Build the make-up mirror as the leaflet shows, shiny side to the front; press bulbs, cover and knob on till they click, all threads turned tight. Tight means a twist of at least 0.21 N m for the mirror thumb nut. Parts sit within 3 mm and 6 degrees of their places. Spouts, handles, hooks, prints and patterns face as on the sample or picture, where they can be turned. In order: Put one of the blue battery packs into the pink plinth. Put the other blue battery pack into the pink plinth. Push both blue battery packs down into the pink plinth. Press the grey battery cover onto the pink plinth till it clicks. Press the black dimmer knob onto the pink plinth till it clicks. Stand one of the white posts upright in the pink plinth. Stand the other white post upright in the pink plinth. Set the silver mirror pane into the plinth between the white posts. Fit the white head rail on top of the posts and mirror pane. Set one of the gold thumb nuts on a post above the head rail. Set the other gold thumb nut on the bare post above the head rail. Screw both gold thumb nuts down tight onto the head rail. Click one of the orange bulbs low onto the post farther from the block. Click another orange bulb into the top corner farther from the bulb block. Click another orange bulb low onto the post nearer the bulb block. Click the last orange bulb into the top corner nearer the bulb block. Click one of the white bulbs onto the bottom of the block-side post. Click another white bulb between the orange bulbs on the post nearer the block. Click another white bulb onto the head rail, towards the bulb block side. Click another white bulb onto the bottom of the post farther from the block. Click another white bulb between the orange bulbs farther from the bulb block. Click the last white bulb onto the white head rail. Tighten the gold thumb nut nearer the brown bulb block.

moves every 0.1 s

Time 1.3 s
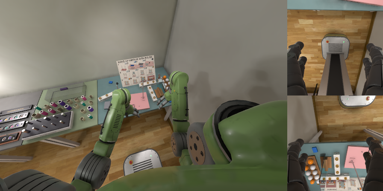C555 R546654338500600500404500473126t518426647i518574647m482574647r482426647e545618266 L473663317500600500596500527126t518574647i518426647m482426647r482574647e454617244

R500499499 L500499499t500499500i500501500m500501500r500499500
L495499500500497500500t500494500i500506500m500506500r500494500
L488499502501492500500t500488500i500512500m500512500r500488500
L476498505502485500500t500488500i500512500m500512500r500488500
L464496507502477500500t500491500i500511500m500511500r500489500
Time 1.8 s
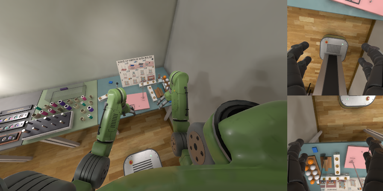C555 R546654338500600500404500473126t518426647i518574647m482574647r482426647e545618266 L466662319500600501591499542107t518562647i518438647m482438647r482562647e453618244

L452495510502469500500t500494500i500511500m500511500r500489500
L443495513503463500500t500495500i500511500m500511500r500489500
L438495514504459500500t500495500i500511500m500511500r500489500
L438494514504458500500t500494500i500511500m500511500r500489500
L438494514504458499500t500492500i500511500m500511500r500489500
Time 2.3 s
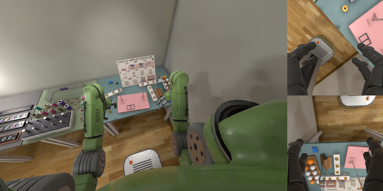C555 R546654338500600500404500473126t518426647i518574647m482574647r482426647e545618266 L435659326499600507541494591083t518553647i518454647m482454647r482546647e448620249

L437494515504459499500t500492500i500511500m500511500r500489500
L437494515504459498500t500491500i500505500m500505500r500495500
L438494515504458498500t500491500i500505500m500505500r500495500
L438494515504458498500t500491500i500504500m500504500r500496500
L437494514505458498500t500495500
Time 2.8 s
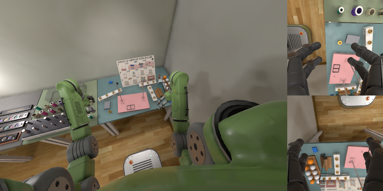C555 R546654338500600500404500473126t518426647i518574647m482574647r482426647e545618266 L402657335497599512465488593060t518540647i518463647m482463647r482537647e436621261

L437493514505458497500t500487497i500522495m500522495r500478495
L438493515505458496500t500498500i500501500m500501500r500499500
L443494514505461496500t500490499i500512498m500512498r500488498
L450495512505466497500t500503501i500490502m500490502r500510502
L462495509504474498500
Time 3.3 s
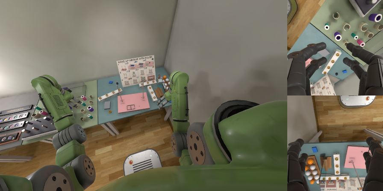C555 R547654338500600500404500473126t518426647i518574647m482574647r482426647e546618266 L374654342495599516415487551041t518531646i518474646m482474646r482527646e420617272

L475496506503482499500
L487497503502490500500r500504500
L496498501
hold
L501499500500500500500
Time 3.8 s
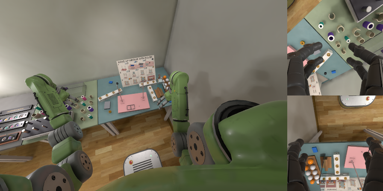C555 R547654338500600500404500473126t518426647i518574647m482574647r482426647e546618266 L366653344493598518407487535054t518535646i518465647m482465647r482535647e415615275

hold
R500500499 L501499499
B503501498
B509503492
B518505483
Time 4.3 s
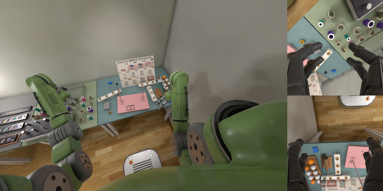C555 R546654339500600500404500473126t518426647i518574647m482574647r482426647e545618267 L366653345494598518407487535054t518535646i518465647m482465647r482535647e415615275

B527508475
B536510468
B542512462
B547513457
B550514454
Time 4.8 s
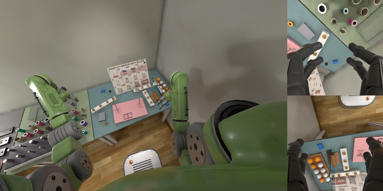C555 R546654338500600500404500473126t518426647i518574647m482574647r482426647e546618266 L366654344494598518407488535054t518535646i518465647m482465647r482535647e416615275

B553514452
B553514451
B551514453
B548513456
B543512461
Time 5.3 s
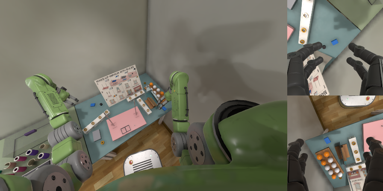C555 R547654338500600500404500473126t518426647i518574647m482574647r482426647e547618263 L366654344494598517407488535054t518535646i518465647m482465647r482535647e417615271

B536510467
B529509473
B520506481
B511503489
hold
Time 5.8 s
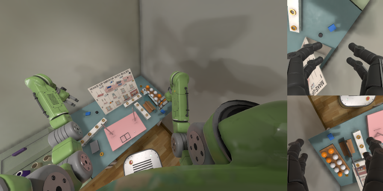C555 R547654337500600500404500473126t518426647i518574647m482574647r482426647e546618264 L367654343494598517407488535054t518535646i518465647m482465647r482535647e416615273

hold
L502498498
hold
hold
hold
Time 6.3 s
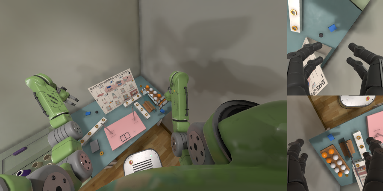C555 R546654338500600500404500473126t518426647i518574647m482574647r482426647e545618266 L366653344494598518407488535054t518535646i518465647m482465647r482535647e415615275

hold
hold
hold
hold
R501502499 L501501499
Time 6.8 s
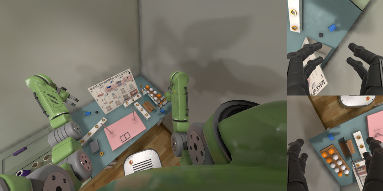C555 R546654338500600500404500473126t518426647i518574647m482574647r482426647e545618266 L366653344494598518407488535054t518535646i518465647m482465647r482535647e415615275

R500507500e500507502 L501507500e499506501
R500513500e500513502 L501513500e499513501
R500518499e500518501 L500518500e500518501
R501522499e500522501 L500521499e500520500
R501525499e500525501 L501524498e500523500
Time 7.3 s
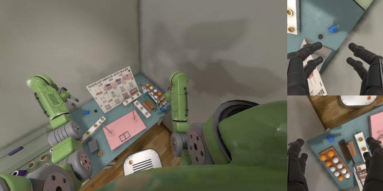C555 R547655338500600500404500473126t518426647i518574647m482574647r482426647e546618266 L366655344494598518407488535054t518535646i518465647m482465647r482535647e416614275

R501524499e500524501 L501523498e500523500
R501521499e500521501 L501520499e500521501
R501519499e500520501 L501519499e500520501
R500520499e500521501 L501520499e500520501
R500521499e500522501 L500521499e500521501
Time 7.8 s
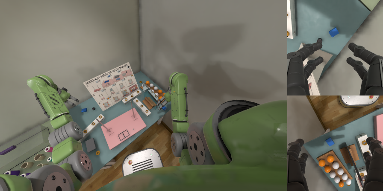C555 R546656338500600500404500473126t518426647i518574647m482574647r482426647e546619266 L366655344494598518407488535054t518535646i518465647m482465647r482535647e416615275

R500521499e500522501 L500521499e499521501
R501522499e500522501 L501521499e500522501
R501521499e500521501 L501520499e500521501
R501520499e500520501 L501519499e499520501
R501519499e500520501 L501518499e499519501
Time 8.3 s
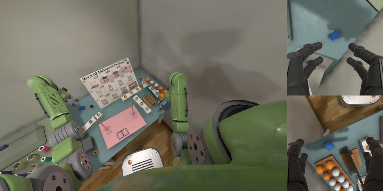C555 R546656338500600500404500473126t518426647i518574647m482574647r482426647e546619266 L366655344494598518407488535054t518535646i518465647m482465647r482535647e416615275

R501519499e500520501 L501519499e500520501
R500519499e500520501 L501519499e499520501
R500519499e500520501 L500518500e499520501
R501520499e500521501 L500519500e499520501
R501521499e500521501 L501520499e500520501
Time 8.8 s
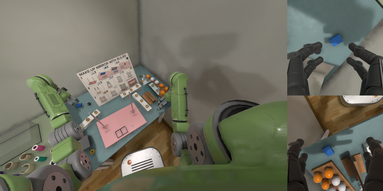C555 R547655338500600500404500473126t518426647i518574647m482574647r482426647e546619266 L366655344494598518407488535054t518535646i518465647m482465647r482535647e415615275

R500519499e500520501 L501519499e500520500
R500516499e500517501 L501516499e499518501
R501511499e500512502 L501510499e498515502
R501505499 L500504499
hold
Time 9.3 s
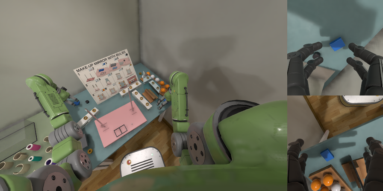C555 R546654338500600500404500473126t518426647i518574647m482574647r482426647e546619266 L366654344494598518407488535054t518535646i518465647m482465647r482535647e415616275

hold
hold
L500501501501496499500
L499502503502490498500
L497504506503483496500
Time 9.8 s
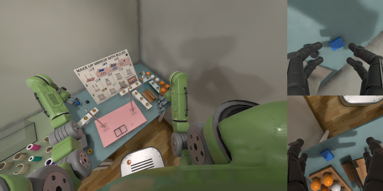C555 R546655338500600500404500473126t518426647i518574647m482574647r482426647e545619266 L366655345494598519404489526054t518535646i518465647m482465647r482535647e415616275

L496506508505477494500
L495507509506474493500
L495507509505475494500
L496507508504482496500
L499507505503489497500
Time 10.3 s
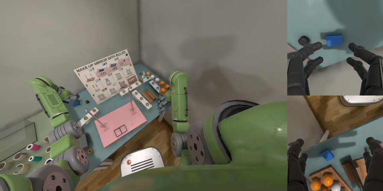C555 R546655338500600500404500473126t518426647i518574647m482574647r482426647e546619266 L363659351496597525401499486054t518535646i518465647m482465647r482535647e413617277

L500504502502495499500
L500501500501498500500
hold
L501499499
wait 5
L501498498
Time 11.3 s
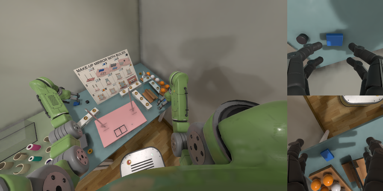C555 R546655338500600500404500473126t518426647i518574647m482574647r482426647e546619266 L363660351495597526402500482054t518535646i518465647m482465647r482535647e413618276

hold
L501499499
hold
hold
L501503501500499500500
L501508503500498500500
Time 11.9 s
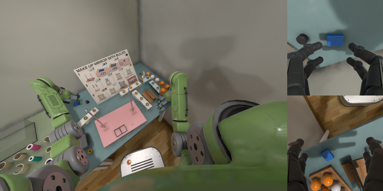C555 R546655338500600500404500473126t518426647i518574647m482574647r482426647e546619266 L363661351495597526402500482054t518535646i518465647m482465647r482535647e413618276

L501513505
L501517505
L500514504
L500509502t500497500i500503500m500503500r500497500
L500504500t500492500i500509500m500509500r500492500
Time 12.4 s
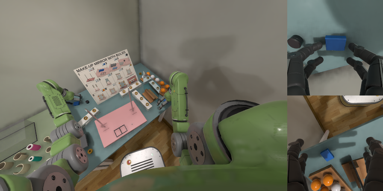C555 R546655338500600500404500473126t518426647i518574647m482574647r482426647e546619266 L363668354495597525402500481052t518534646i518466647m482466647r482534647e413619277

L501502499t500488500i500512500m500512500r500488500
Lt500496499i500507499m500507499r500493499
Lt500499500i500501500m500502500r500499500
L501500500t500501500m500502500r500497500
Lt500492499i500510498m500509498r500491498
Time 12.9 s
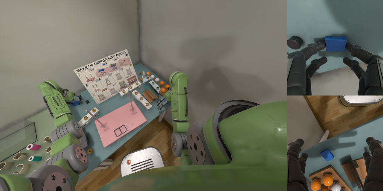C555 R546655338500600500404500473126t518426647i518574647m482574647r482426647e546619266 L363668354495597525402500481040t518529647i518472647m482475647r482525646e413619277

Lt500486496i500519494m500518494r500482494
Lt500481494i500525491m500523491r500478492
Lm500517493r500484494
Lt500482494i500526491r500490497
L500498499i500525491m500504499r500496499
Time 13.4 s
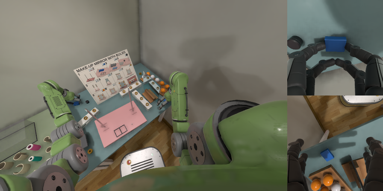C555 R546655338500600500404500473126t518426647i518574647m482574647r482426647e546619266 L363669354495597525402500481036t518526646i518474646m482494640r482507641e413619277

L500494499t500484495i500523492m500502500r500497499
L501488499t500485496i500522493m500501500r500499500
L502477498503500503500i500521494r500500501
L505465498506501506500t500486497i500520495m500500501r500501501
L512452496510503511500t500487497i500518495m500498501r500502501
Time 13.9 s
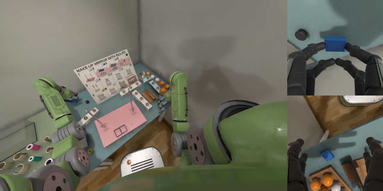C555 R547655338500600500404500473126t518426647i518574647m482574647r482426647e546619266 L364657353489594532402495482036t518526647i518473647m482493641r482508642e415620276

L520444494514506515500t500490497i500515496m500496502r500504501
L529443491515510516500t500492498i500512497m500493503r500507502
L536446489513513515500t500494498i500510498m500492503r500508503
L541451487511514514500t500495498i500508498m500492502r500508502
L544455486509515513500
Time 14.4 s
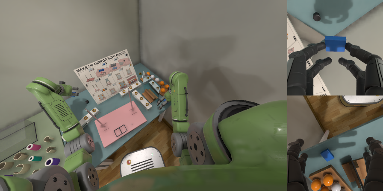C555 R546655338500600500404500473126t518426647i518574647m482574647r482426647e545619266 L381628349474578557405470497038t518527647i518473647m482484645r482517645e428628264

L547458484507515511500t500492498i500511497m500499500r500501500
L549461482506514509500t500488497i500517495m500508498r500492498
L550464480505514508500t500482495i500525492m500516494r500484494
L552467479503514507500t500482494i500526491m500516494r500484494
L553470477502514506500m500510496r500491496
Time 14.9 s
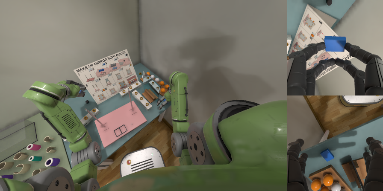C555 R546655338500600500404500473126t518426647i518574647m482574647r482426647e545619266 L408608339478568570413454517036t518525647i518473647m482494641r482507641e438629256

L554474475501514505500t500487496i500520494m500499501r500501501
L555479473500514504500t500490497i500516496m500495502r500505502
L556485471498514503500t500492498i500513497m500493503r500507503
L556493469496514503500t500493499i500511498m500492503r500508503
L555502468494515502500t500494499i500509498m500493502r500507502
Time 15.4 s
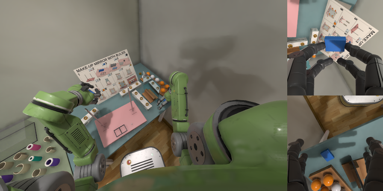C555 R546655338500600500404500473126t518426647i518574647m482574647r482426647e545619266 L437600324491568573424449539037t518526647i518473647m482487644r482514644e447625245

L551513467492515500500t500494499m500494502r500506502
L548523468489515500500t500495499i500508498
L543534470487514499500i500509498
L537543472485514498500t500493498i500511497m500501499r500499499
Re500501500 L530551475484513497500t500492498m500502499r500498499e496502467
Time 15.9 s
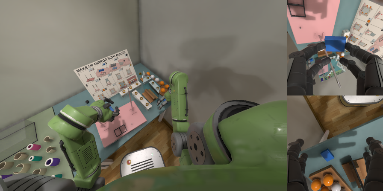C555 R546655338500600500404500473126t518426647i518574647m482574647r482426647e545619267 L460616308509582557437461567037t518527647i518473647m482483645r482518645e450625227

L525555478483511497500
R500499500 L520559482482509497500t500491498i500513497m500504499r500496499
L515560486481507496500t500490497i500515496m500504499r500496499
L510556491481505496500i500514496
L506549494483503497500t500491498i500512497m500500499r500500501
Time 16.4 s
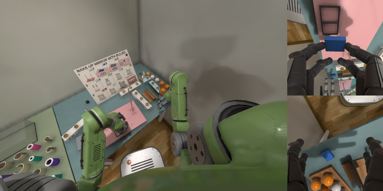C555 R546655338500600500404500473126t518426647i518574647m482574647r482426647e545619267 L469645300519594528445487582037t518526647i518473647m482487644r482514644e448629220

L503536496487502498500t500493498i500510498m500497501r500503501
L501523498492501498500t500494498i500509498m500495501r500504501
L500511499496500499500t500495499i500508499m500495502r500505501
Li500507498
Lt500492498i500512497m500502499r500498499
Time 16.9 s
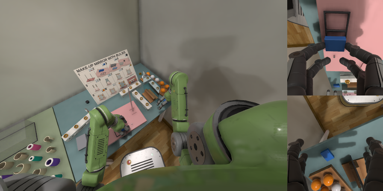C555 R546655338500600500404500473126t518426647i518574647m482574647r482426647e545619267 L470657299522597514446500584038t518527647i518473647m482483646r482518646e449631222

Lt500489497i500516496m500507498r500493498
hold
Li500516496
Lt500491498i500513497m500500499r500501500
Lt500492498i500511497m500496501r500504501
Lt500493499i500509498m500495502r500505502
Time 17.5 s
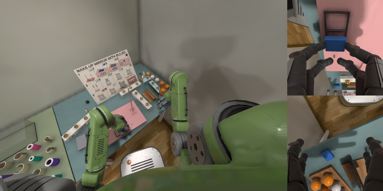C555 R546655338500600500404500473126t518426647i518574647m482574647r482426647e545619267 L470657299522597514446500584037t518526647i518473647m482488643r482513644e449631222

Lt500494498i500508498m500494502r500505501
L499500499r500504501
Lt500495499i500507499m500497501r500503501
Lt500494498i500509498m500499500r500501500
Lt500490497i500515496m500506498r500494498
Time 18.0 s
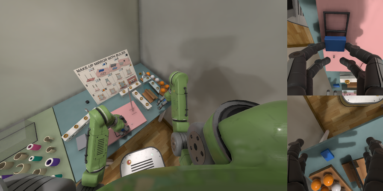C555 R546655338500600500404500473126t518426647i518574647m482574647r482426647e545619267 L470657299522597514446500584038t518527647i518473647m482482646r482519646e449631221

Lt500486496i500520494m500511496r500489496
Li500521494m500511496r500489496
L500502500i500520494r500493498
L501505500501500499500t500489497i500516495m500499500r500501500
L501507500t500492498i500513497m500494503r500506503
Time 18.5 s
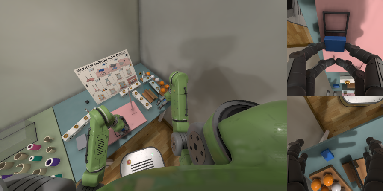C555 R546655338500600500404500473126t518426647i518574647m482574647r482426647e545619267 L470658299522596514446500584037t518526647i518473647m482493642r482508642e449632221

L500508500501500499500t500493498i500511497m500492503r500508503
L500507500t500494499i500509498m500493503r500507503
L500505500i500508498m500494501r500506501
L500503499t500495499m500496501r500504501
hold
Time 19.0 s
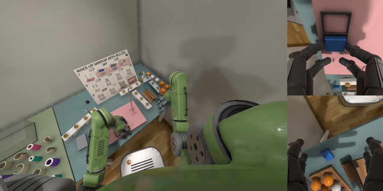C555 R546655338500600500404500473126t518426647i518574647m482574647r482426647e545619267 L470661299523596515446500584038t518527647i518473647m482483645r482518645e449633220

Lt500492498i500511498m500502500r500498500
Lt500489497i500515496m500506498r500494498
Li500516496m500507498r500493498
Lt500494498i500508498m500502499r500498499
L500499499t500501500i500499500m500496501r500504501
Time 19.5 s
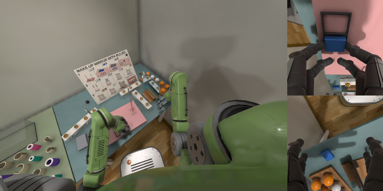C555 R546655338500600500404500473126t518426647i518574647m482574647r482426647e545619267 L470661299523596515446500584037t518526647i518473647m482488644r482513644e449633220

Lm500494502r500506502
Lt500502500i500498500m500494501r500506501
Lt500502500i500498500m500495501r500505501
Lt500503500i500497500m500495500r500505500
R500500501499497500500t500505500i500495500m500495500r500505500 L500497499t500507500i500494500m500487501r500512501
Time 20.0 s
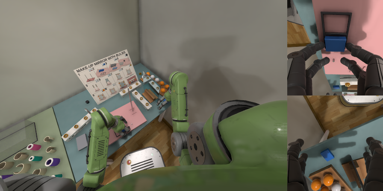C555 R546655338500600500404500473126t518426647i518574647m482574647r482426647e545619267 L470661299523596515446500584043t518529647i518470647m482480645r482520646e449633220

R501500505498492500500t500511500i500489500m500489500r500511500 L499493499t500504500i500496500m500488501r500512501
R502500510497483500500t500512500i500489500m500489500r500511500 L497487499501498500500t500496500i500504500m500496501r500504501
R503500516495473500500t500510499i500489499m500489499r500511499 L495479498503495501500i500506499
R502500520493464500500t500507500i500489500m500489500r500511500 L493477505508492503500m500502500
R501500521493458502500t500505500i500489500m500489500r500511500 L492481517514488506500m500501500
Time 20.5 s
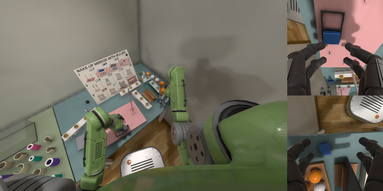C555 R547655346502599490426494432098t518442647i518556647m482556647r482444647e545613276 L467652301518595525439491578039t518528647i518472647m482473646r482527647e449632220

R500500518493455505500t500505500i500488500m500488500r500512500e500486528 L493480531519490508500
R499500513494453507500t500506500i500489500m500489500r500511500e500488523 L497472542522498508500
R498501508496453510500t500507500i500489500m500489500r500511500e501491515 L500464546521506508500
R497501504498454513500t500508500i500488500m500488500r500512500e502495510 L499457545519510507500
R498502502500455515500t500509500i500490500m500490500r500510500e503500506 L494453541516511506500
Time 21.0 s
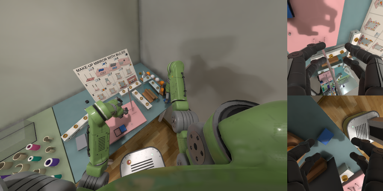C555 R546655351497598481505481402072t518452647i518540647m482540647r482460647e546606287 L465633324509581557445456571039t518527647i518473646m482473646r482527647e450635231

R500502501502456516500t500509500i500495500m500495500r500505500 L486453538513511505500
R503503503503458516500t500509500i500497500m500497500r500503500 L475457534509509503500
R505505505504462515500t500505500e507502507 L461466528505505501500
R505506505505471512500t500512499i500480496m500480496r500520496 L449480519501501500500
R503507503504481508500t500502500i500499500m500499500r500501500 L441497508498496499500
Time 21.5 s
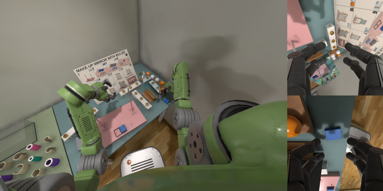C555 R548659354484597481568497427047t518465646i518528646m482528646r482472646e549606289 L446617340513576564454448572039t518527647i518473646m482473646r482527647e447628249

R502504501503489505500t500507499i500493499m500493499r500507499 L439511499495493498500
R501502499501495502500t500499500i500509501m500509501r500491501 L440521493493491498500
R500500499 L443526489493490498500
L444530487493490499500
L448530487493490499500
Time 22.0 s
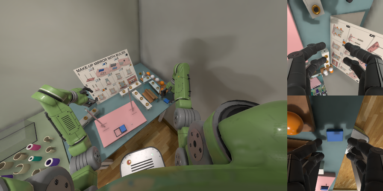C555 R548660354482597481573500432052t518466646i518534646m482534646r482466646e549607290 L415630336506583555440459569039t518527647i518473646m482473646r482527647e440628250

L455528488493491499500
L464523489495492500500
L475516491496495500500
L486509494498497501500
hold
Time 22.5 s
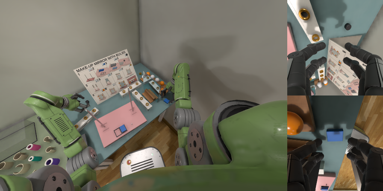C555 R548660354483597481573499431053t518466646i518535646m482535646r482465646e550607290 L400639331502587550433464565039t518527647i518473646m482473646r482527647e436629249

hold
hold
hold
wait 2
R500499498
hold
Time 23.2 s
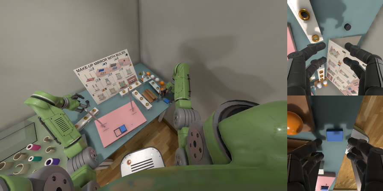C555 R548660354483597481573499431053t518466646i518535646m482535646r482465646e549607290 L400639331501587550433464565039t518527647i518473646m482473646r482527647e436629249

hold
hold
R500503499
R500508498
R499514496
R497517495
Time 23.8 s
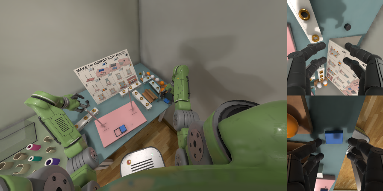C555 R548664353483597481573499431053t518466646i518535646m482535646r482465646e549609289 L400639331501587550433464565039t518527647i518473646m482473646r482527647e436629249

R497515496501500500500
R498510497t500502500i500498500m500498500r500502500
R499505498t500508500i500492500m500492500r500508500
Rt500505500i500495500m500495500r500505500
R500500499t500505499i500493499m500493499r500507499
